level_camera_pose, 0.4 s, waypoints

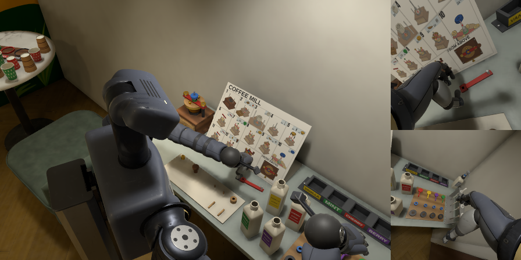R 337 799 385, 0 100 0, 91 0 41, 96, tips 15 -12 123, 21 106 124, 4 106 125, -13 107 122, -28 104 102. L 188 1095 863, 0 100 0, -58 0 -81, 19, tips 17 -23 106, 17 -70 107, 6 -44 75, -10 -40 66, -21 -39 60. Base. Camera 1939, -1 70 72, 100 1 0
R584700346500600500591500541096t500500500i500500500m500500500r500500500l500500500 L547774466500600500442500419019t500500500i500500500m500500500r500500500l500500500 B500500500

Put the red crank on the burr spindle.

L547786465501600500442500419019i499500501
